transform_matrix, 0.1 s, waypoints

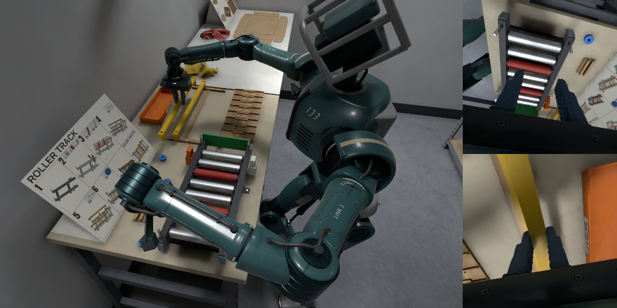R 559 -400 105, -1 -1 -100, 98 -22 -1, 19. L 477 292 263, -8 -34 -94, 98 -22 0, 45. Base. Camera 338 681 843, 0 -71 -70, -100 1 0
right matrix: 0.218 0.976 -0.010 0.559 0.976 -0.218 -0.009 -0.400 -0.011 -0.008 -1.000 0.105; gripper: 0.019
left matrix: 0.201 0.976 -0.080 0.477 0.915 -0.216 -0.340 0.292 -0.349 -0.005 -0.937 0.263; gripper: 0.045
base: 0.000 0.000 0.000

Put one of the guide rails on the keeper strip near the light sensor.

right matrix: 0.216 0.976 -0.015 0.549 0.976 -0.216 -0.001 -0.340 -0.004 -0.014 -1.000 0.117; gripper: 0.009
left matrix: 0.205 0.976 -0.080 0.477 0.918 -0.220 -0.331 0.292 -0.341 -0.005 -0.940 0.262
